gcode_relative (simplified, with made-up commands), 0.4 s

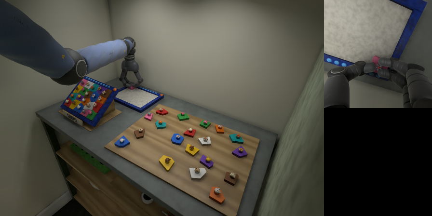R 1002 -245 28, 0 0 -100, 11 99 0, 4, tips 0 -16 158, 15 10 160, -15 10 160. Base. Camera -20 -671 563, 82 18 -54, 23 -97 2

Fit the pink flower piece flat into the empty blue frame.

G91 G1 X0.2 Y0.2 Z1.0 A0.0 B0.0 C0.0 S5.8
M100 (thumb) 0.0 -2.8 1.0
M100 (index) 0.0 5.2 -0.2
M100 (middle) 0.0 6.1 0.6
